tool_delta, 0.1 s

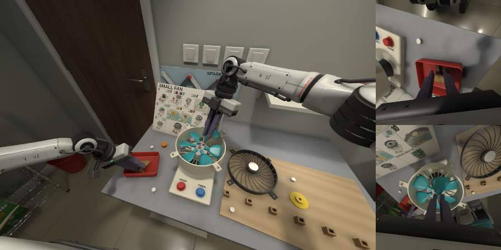R 81 377 355, -25 94 -22, 66 0 -75, 11. L -231 549 303, 39 90 17, -90 42 -15, 28. Base. Head 10 42. Camera 585, 0 67 74, 100 0 0

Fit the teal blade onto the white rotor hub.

R503489503499501496490 L500500500500500500500 B500500500 E501500
